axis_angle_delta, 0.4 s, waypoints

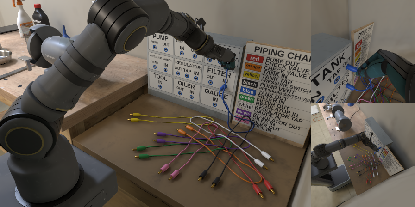R 634 -175 236, 61 0 -79, 0 -100 0, 0, tips 13 33 105, 14 45 106, 5 36 59. Base. Camera -119 -434 550, 69 51 -51, 59 -81 -1

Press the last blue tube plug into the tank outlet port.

position: 1.2 0.0 0.0; rotation: 0.11 0.23 0.97 0.1; thumb: 0.1 2.1 -0.9; index: 0.3 -2.1 -1.0; middle: 0.0 0.0 -0.5
base: 0.0 0.0 0.0
